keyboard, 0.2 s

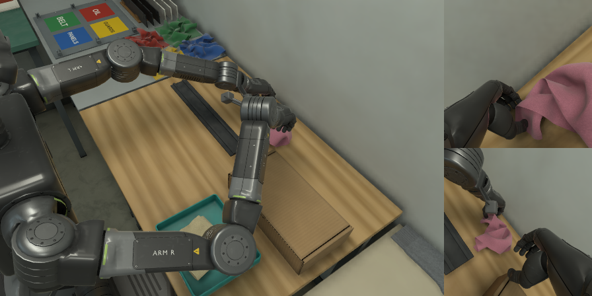R 141 708 674, 6 99 9, 57 -11 82, 35, tips 15 22 124, 21 72 126, 4 72 126, -13 73 122, -27 75 109. L 145 818 899, 17 98 9, -89 19 -41, 30, tips 15 -24 124, 21 -70 126, 4 -69 125, -13 -70 122, -27 -72 109. Base. Camera 841, 0 76 65, 100 0 0

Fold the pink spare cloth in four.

L> f2 x1
